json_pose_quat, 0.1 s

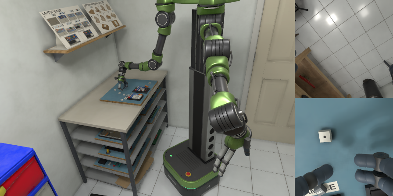R 379 -571 55, -2 -1 -100, -84 -54 3, 26, tips 0 -22 130, 12 21 131, -12 21 131. L 468 760 334, -1 -1 -100, -100 0 1, 126, tips 0 75 145, 12 -74 147, -12 -74 147. Base. Camera 931 1069 906, -38 -78 -49, -87 48 -10
{"right": {"position": [0.379, -0.571, 0.055], "rotation": [0.010, 0.878, -0.478, -0.008], "gripper": 0.026, "thumb": [0.000, -0.022, 0.130], "index": [0.012, 0.021, 0.131], "middle": [-0.012, 0.021, 0.131]}, "left": {"position": [0.468, 0.760, 0.334], "rotation": [0.004, 0.707, -0.707, 0.000], "gripper": 0.126, "thumb": [0.000, 0.075, 0.145], "index": [0.012, -0.074, 0.147], "middle": [-0.012, -0.074, 0.147]}, "base": [0.000, 0.000, 0.000]}

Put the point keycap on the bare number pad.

{"right": {"position": [0.417, -0.588, 0.046], "rotation": [0.000, 0.871, -0.491, 0.000], "thumb": [0.000, -0.023, 0.131], "middle": [-0.012, 0.020, 0.131]}, "left": {"position": [0.468, 0.760, 0.335]}}
